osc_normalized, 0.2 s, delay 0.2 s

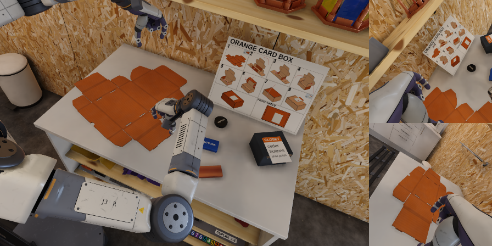R 531 -178 130, 0 10 -99, 3 99 10, 48, tips 15 3 124, 15 87 122, 7 44 74, -10 40 66, -22 40 60. L 610 -38 371, 1 -1 -100, -98 20 -1, 48, tips 15 -3 124, 15 -87 122, 7 -44 74, -10 -40 66, -22 -39 60. Base. Camera 124 -576 823, 52 38 -77, 67 -74 8

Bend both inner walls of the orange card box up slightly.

[0.015, 0.011, -0.053, 0.000, 0.000, 0.000, 0.45, -0.001, 0.013, 0.000, 0.003, -0.021, -0.009, 0.000, 0.000, -0.006, 0.000, 0.000, -0.010, 0.003, 0.000, -0.006, -0.035, 0.225, -0.199, -0.011, -0.002, -0.203, 0.45, -0.001, -0.013, 0.000, 0.000, 0.022, -0.009, 0.000, 0.000, -0.006, -0.001, 0.001, -0.009, 0.000, 0.000, 0.000, 0.000, 0.000, 0.000]
